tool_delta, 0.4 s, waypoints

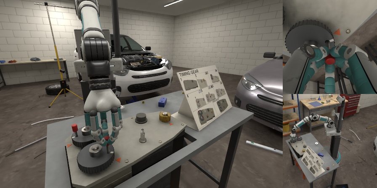R -107 256 334, 7 97 -22, 34 -23 -91, 12, tips 0 -14 147, 13 -4 146, 8 12 146, -8 12 147, -14 -4 146. Base. Camera 385, -1 33 94, 100 2 0

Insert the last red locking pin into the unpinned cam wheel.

R500498510500500500488t500515492i479506485m488482487r514480485l520507486 B500500500
